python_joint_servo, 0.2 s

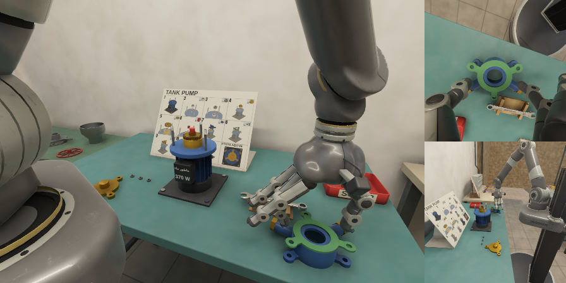R joints 38 27 15 119 -22 42 -154, 478 -200 74, 0 0 -100, -60 80 0, 96, tips 0 -61 176, 30 125 157, 0 58 178, -30 123 159. Torso joints 732. Camera 104 -285 371, 66 66 -36, 70 -71 -2
arm.servo_j([0.670, 0.463, 0.258, 2.073, -0.384, 0.731, -2.689])
arm.gripper.move(0.096)
arm.move_thumb(0.000, -0.061, 0.176)
arm.move_index(0.030, 0.125, 0.157)
arm.move_middle(0.000, 0.058, 0.178)
arm.move_ring(-0.030, 0.123, 0.159)
torso.move(0.732)

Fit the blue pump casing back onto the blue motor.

arm.servo_j([0.667, 0.471, 0.255, 2.074, -0.385, 0.721, -2.681])
arm.move_ring(-0.030, 0.125, 0.157)
